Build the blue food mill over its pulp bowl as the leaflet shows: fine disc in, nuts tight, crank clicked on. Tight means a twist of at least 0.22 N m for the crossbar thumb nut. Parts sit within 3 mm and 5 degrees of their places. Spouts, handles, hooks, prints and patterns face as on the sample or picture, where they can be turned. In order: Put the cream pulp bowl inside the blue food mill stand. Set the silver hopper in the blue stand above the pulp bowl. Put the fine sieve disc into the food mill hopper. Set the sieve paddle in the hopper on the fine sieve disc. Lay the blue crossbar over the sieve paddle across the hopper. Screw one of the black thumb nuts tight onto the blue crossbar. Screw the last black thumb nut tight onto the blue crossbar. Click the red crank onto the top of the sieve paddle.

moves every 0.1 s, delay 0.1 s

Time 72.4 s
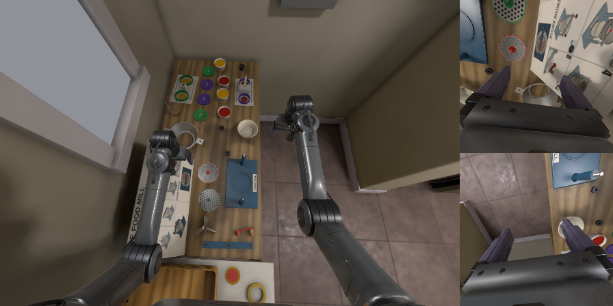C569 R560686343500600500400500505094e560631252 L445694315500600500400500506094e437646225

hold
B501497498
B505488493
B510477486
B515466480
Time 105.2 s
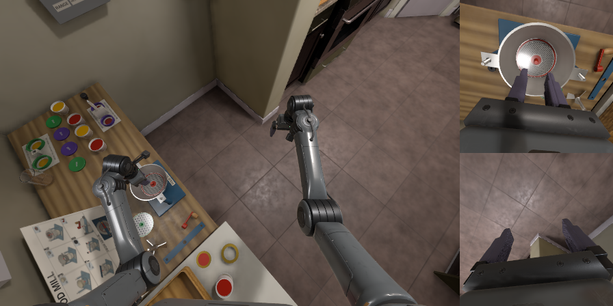C569 R562688346500600500400500505094e562633255 L405707299500600500566500425034e438650218

B493499511
B479498527
B465496544
B457495555
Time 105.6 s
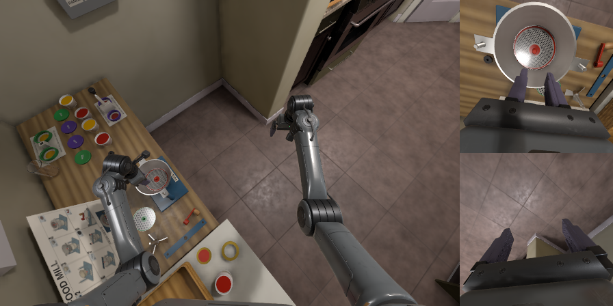C570 R557690341500600500400500503094e559636251 L401710293500600500567500426034e435653215

B454494559
B457494555
B465495545
B478497530
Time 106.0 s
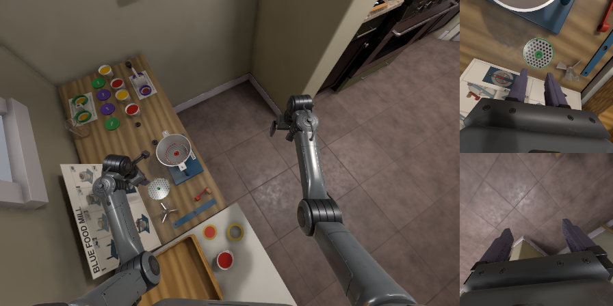C568 R554688346500600500400500501094e559633257 L399707294500600500569500427034e435650218

B492499512
hold
hold
hold
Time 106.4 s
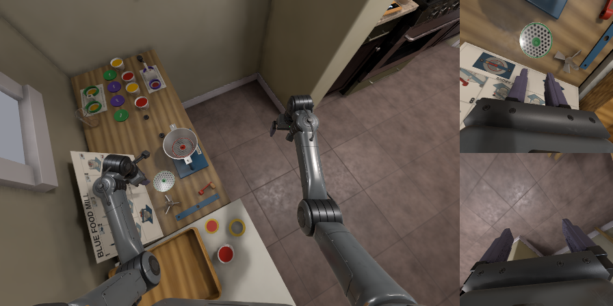C569 R559689343500600500400500504094e559634252 L403708296500600501566500425034e436651215

hold
hold
L501501499500499500503
L508505491500495500500
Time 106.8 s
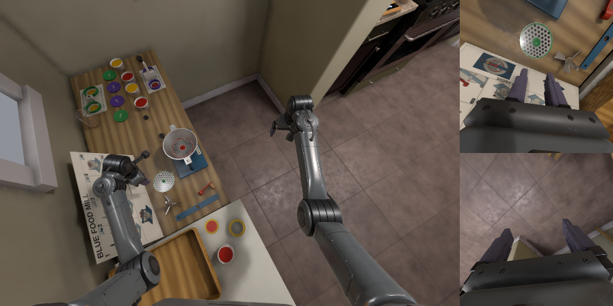C569 R559689343500600500400500504094e559634252 L403708296500600500567500425034e436651215

L516509482500489500500
L524514473500482500500
L527517469500476500503
L529518467500473500500
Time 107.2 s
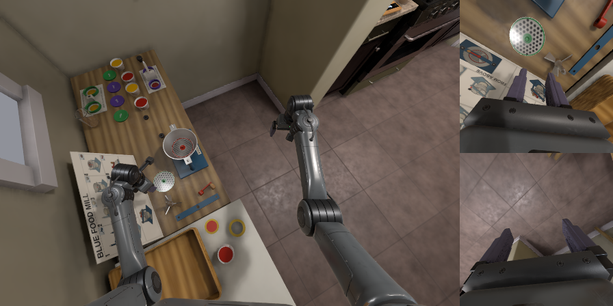C569 R559689343500600500400500504094e559634252 L411713287500600500581500441037e438652205

L528517469500475500500
L522514475500482500500e504494467
L515510482500489500500e505495477
L510505489500494500500e503497487
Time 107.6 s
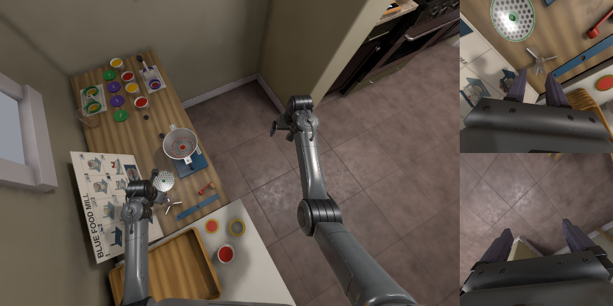C569 R559689343500600500400500504094e559634252 L421719275500600500595500470037e439650189

Le500499496
hold
L500500500
L500502499
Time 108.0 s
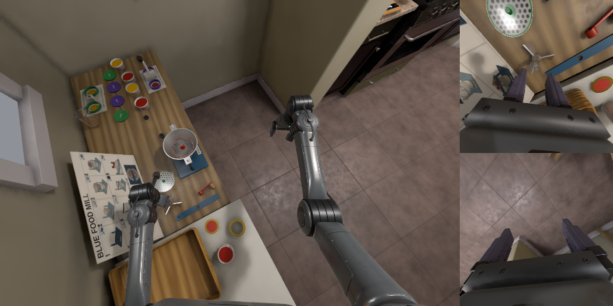C569 R559689343500600500400500504094e559634252 L423720273500600500596500473037e440649185

L500511500
L499520501
L499527501500500499500
L500531500
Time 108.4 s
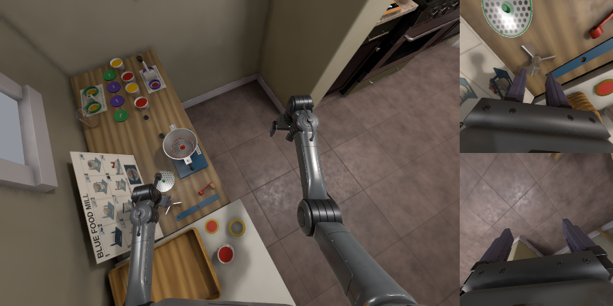C569 R559689343500600500400500504094e559634252 L423726273500600500596500473037e440649186

L501531500e504502510
L500528500500500500463e502502510
L500522500e500502508
L499515500e499501506
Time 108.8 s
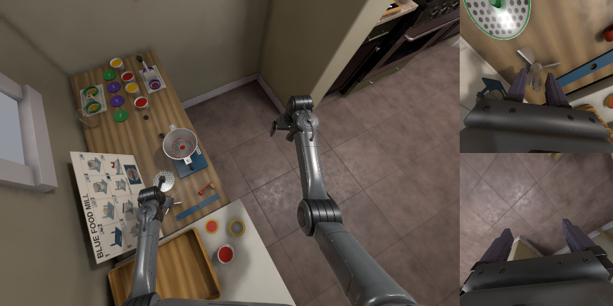C569 R559689343500600500400500504094e559634252 L423740273501600500596499473037e442650191

L500508500e500500503
Le500500501
hold
hold
hold
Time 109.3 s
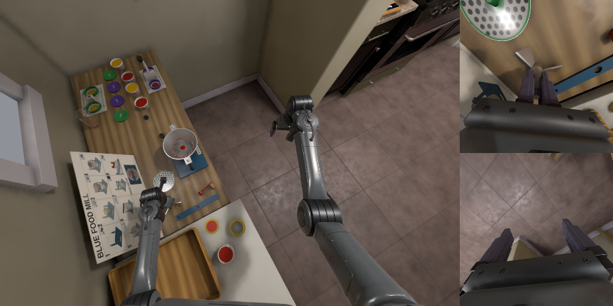C569 R559689343500600500400500504094e559634252 L423742273500600500596500473014e441651193

hold
L500485499
L501469500
L501456507500499500500
L502450514500497500500
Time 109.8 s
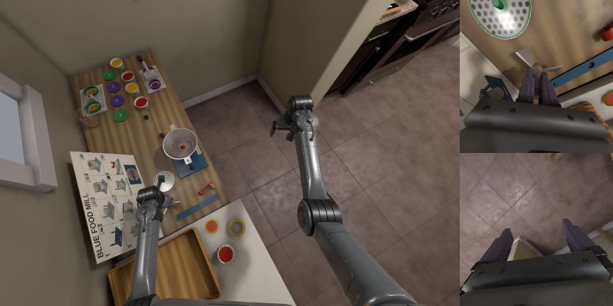C569 R559689343500600500400500504094e559634252 L423733273501600500596499473014e442650190

L504451524500496500500
L506456533499496500500
L507463541499496500500
L507468545500496500500
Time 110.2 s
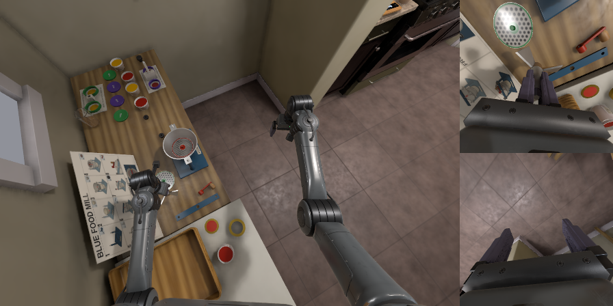C569 R559689343500600500400500504094e559634252 L425713285500600500598499479014e438651194

L508474548500496500500
L509477550500496500500
L510479552501496500500
L509481552501497500500
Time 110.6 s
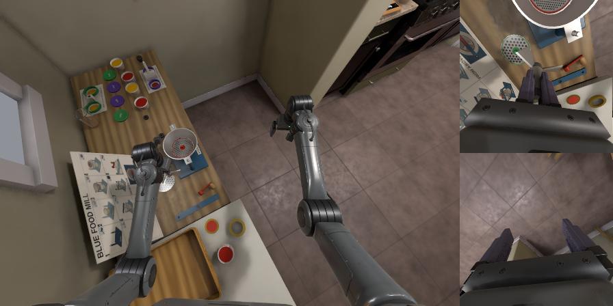C569 R559689343500600500400500504094e559634252 L429702307500600499599500485014e434651214

L509482551500497500500
L509484552500496500500
L509492551501496500500e506479552
L509504546501497500500e511476549
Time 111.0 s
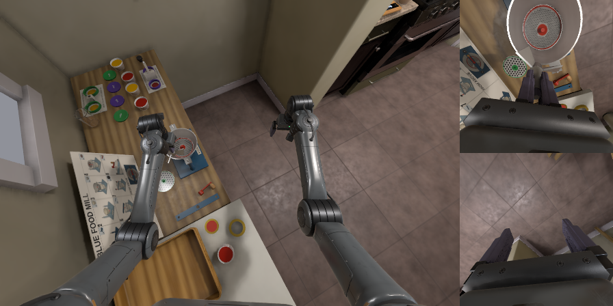C569 R559689343500600500400500504094e559634252 L432695330501600499600499491014e434646237

L506520535501497501500e515478538
L504533524501497501500
L503537511
L502531503
